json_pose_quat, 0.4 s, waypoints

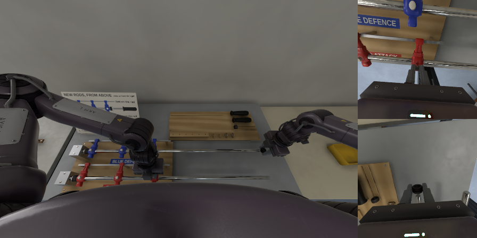R 348 -449 81, 0 0 -100, -100 -1 0, 26. L 219 113 123, -19 0 -98, 1 -100 0, 10. Base. Head 0 56. Camera 126 -2 710, 56 0 -83, 0 -100 0
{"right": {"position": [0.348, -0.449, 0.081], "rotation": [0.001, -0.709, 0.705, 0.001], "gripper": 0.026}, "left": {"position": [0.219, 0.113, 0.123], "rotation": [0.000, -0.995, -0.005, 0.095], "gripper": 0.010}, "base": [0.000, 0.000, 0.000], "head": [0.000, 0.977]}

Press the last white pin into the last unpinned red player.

{"right": {"rotation": [0.001, -0.710, 0.704, -0.001], "gripper": 0.017}, "left": {"position": [0.219, 0.110, 0.121], "gripper": 0.000}, "head": [0.001, 0.975]}
